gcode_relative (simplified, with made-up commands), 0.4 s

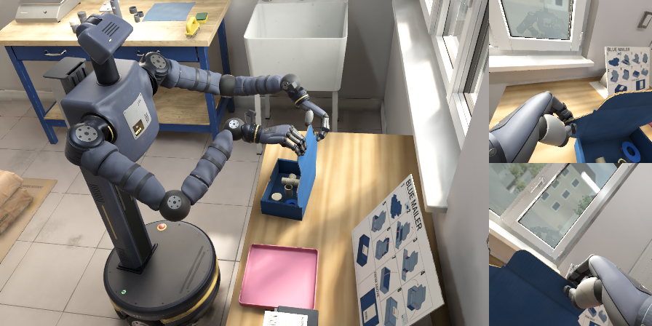R 674 34 1034, 69 4 -72, 72 5 69, 0, tips 16 43 122, 20 55 125, 4 55 124, -12 56 122, -28 57 109. L 688 211 947, 8 -66 -74, -99 -11 -1, 0, tips 15 -43 122, 18 -54 124, 4 -56 125, -13 -55 121, -27 -54 109. Base. Camera 926 -1061 1961, -29 70 -65, 95 31 -9

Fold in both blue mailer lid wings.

T1 G91 G1 X-13.8 Y-0.3 Z-12.9 A1.0 B-15.3 C0.1 S0.0
T1 M100 (index) -0.5 -1.1 -1.3
T1 M100 (ring) -0.1 -1.0 -0.2
